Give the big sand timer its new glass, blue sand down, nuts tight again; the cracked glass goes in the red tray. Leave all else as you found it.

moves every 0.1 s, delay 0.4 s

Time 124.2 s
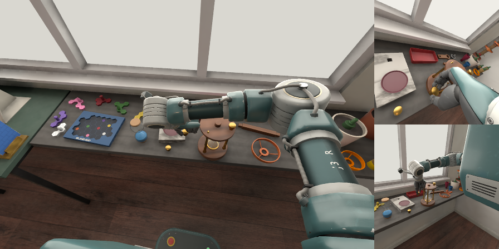C553 R499633337499600501582500557019t515531624i523565625m506565626r490543556l478542551e560565308

R499533499
R499521499
R499512499t499509498i500497499m500494497
R500505499t499508498
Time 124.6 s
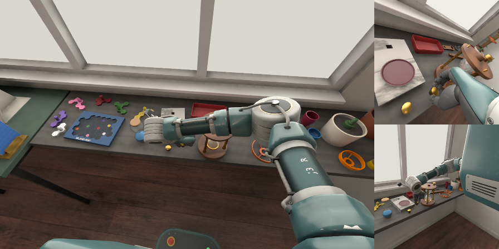C553 R497654335499600501584501555019t515531624i523565625m506565626r490543556l478542551e553577307

Rt499507498i500498499m500495498
R500501499t500509497
Rt500511497i499497499m500495498
Rt500509498i500497500
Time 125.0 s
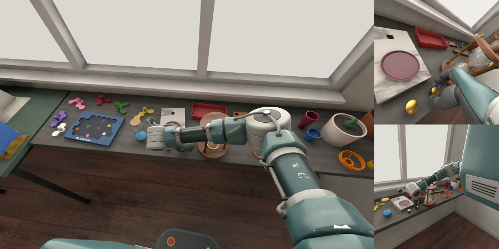C553 R497663335498600501584501555019t514530625i524564625m506564625r490543556l478542551e551583305

Rt500503500i500499500m500498500
Rt500499500i500501500m500501500
Rt500499500i500502500
Rt500498500i500502500m500502500
